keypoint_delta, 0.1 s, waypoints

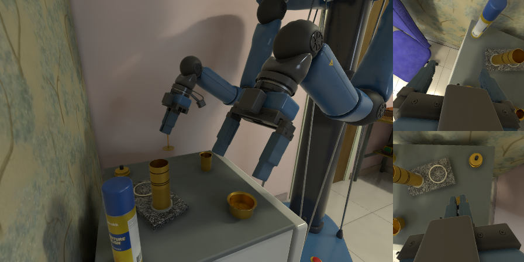R -104 201 617, -39 88 -27, -58 0 82, 8. L 73 154 306, -45 85 -28, -52 0 85, 94. Base. Camera 361, 0 32 95, 100 1 0

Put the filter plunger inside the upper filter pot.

R500479456501501502508501488 L500500500 B500500500
